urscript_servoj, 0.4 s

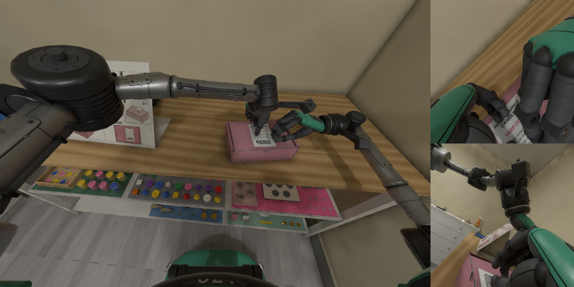R joints 30 44 -13 82 132 -86 -74, 467 -204 102, -7 77 -64, 13 64 76, 7, tips 15 35 125, 24 57 126, 6 57 126, -10 40 66, -21 39 60. L joints 103 2 -102 82 59 -65 76, 529 -155 84, 3 -1 -100, -97 26 -3, 34, tips 16 -23 125, 24 -71 125, 7 -71 125, -10 -40 66, -22 -39 60. Torso joints 241. Base. Head 0 41. Camera 137 0 441, 66 0 -75, 0 -100 0
servoj([0.5201, 0.7622, -0.2224, 1.4244, 2.3021, -1.5038, -1.2869]) # right
rq_move(238) # right
set_thumb([0.015, 0.035, 0.125]) # right
set_index([0.024, 0.057, 0.126]) # right
set_middle([0.006, 0.057, 0.126]) # right
set_ring([-0.010, 0.040, 0.066]) # right
set_little([-0.021, 0.039, 0.060]) # right
servoj([1.7993, 0.0310, -1.7785, 1.4352, 1.0358, -1.1399, 1.3326]) # left
rq_move(166) # left
set_thumb([0.016, -0.023, 0.125]) # left
set_index([0.024, -0.071, 0.125]) # left
set_middle([0.007, -0.071, 0.125]) # left
set_ring([-0.010, -0.040, 0.066]) # left
set_little([-0.022, -0.039, 0.060]) # left
set_torso([0.241])
set_base([0.000, 0.000, 0.0000])
set_head([0.0009, 0.7190])

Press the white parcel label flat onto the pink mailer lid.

servoj([0.5198, 0.7513, -0.2436, 1.4132, 2.2660, -1.5038, -1.3094]) # right
rq_move(255) # right
set_thumb([0.015, 0.045, 0.123]) # right
set_index([0.023, 0.049, 0.124]) # right
set_middle([0.006, 0.050, 0.124]) # right
servoj([1.7897, 0.0318, -1.7893, 1.4317, 1.0299, -1.1328, 1.3316]) # left
rq_move(153) # left
set_thumb([0.009, -0.020, 0.125]) # left
set_middle([0.007, -0.075, 0.127]) # left
set_little([-0.021, -0.039, 0.059]) # left
set_base([0.000, 0.000, -0.0002])
set_head([-0.0017, 0.7192])
